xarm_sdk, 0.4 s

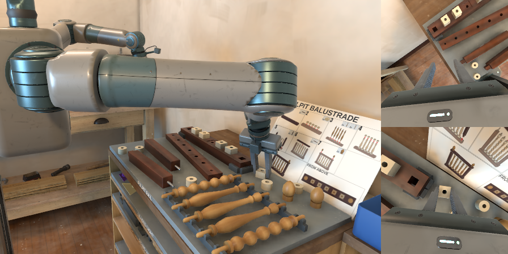R 736 -178 39, 34 15 -93, 42 -91 0, 35. L 539 359 218, 24 -11 -96, -42 -91 0, 60. Base. Camera 33 -869 497, 48 82 -30, 87 -50 3
right.set_servo_cartesian([736.1, -178.4, 39.4, 179.9, -22.0, 24.6])
right.set_gripper_position(233)
left.set_servo_cartesian([538.7, 359.1, 217.8, -180.0, -15.2, -25.1])
left.set_gripper_position(398)
base.move(0.0, 0.0, 0.0)

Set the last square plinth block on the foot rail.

right.set_servo_cartesian([736.3, -177.8, 46.0, 179.9, -21.9, 24.6])
right.set_gripper_position(146)
left.set_servo_cartesian([539.0, 359.1, 217.7, -180.0, -15.2, -25.1])
base.move(0.0, 0.1, 0.0)
